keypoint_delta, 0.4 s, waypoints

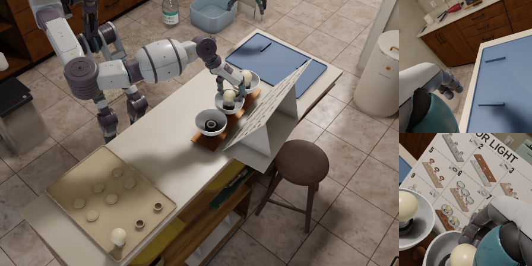R 124 1130 1123, -2 100 1, 92 2 -39, 42, tips 21 26 153, 34 87 154, 9 89 154. L 223 1073 1640, 0 100 0, -99 0 14, 119, tips 22 22 148, 30 -138 149, 6 -138 150. Camera 1267, 0 78 63, 100 0 0

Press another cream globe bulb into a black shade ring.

R500497500513500494486500506t503529493i498486497m500486496 L501499499t500500500
